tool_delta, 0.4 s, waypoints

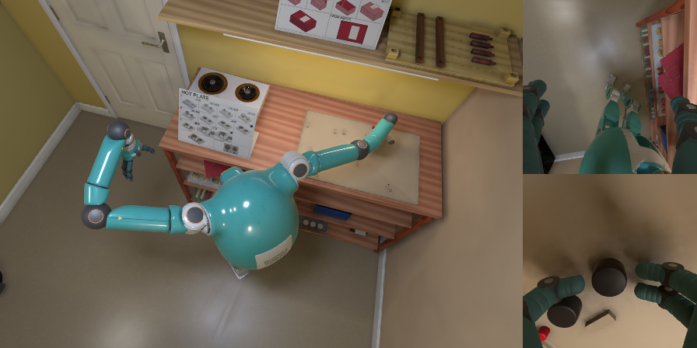R 694 1429 944, 4 100 1, -76 3 -65, 47, tips 0 -32 130, 12 31 131, -12 31 131. L -469 1121 625, 0 100 0, 51 0 86, 126, tips 0 75 145, 12 -74 147, -12 -74 147. Base. Camera 2313, 3 89 46, 100 -3 0

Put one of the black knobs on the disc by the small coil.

R501499501500500500485t500507500i500491500m500491500
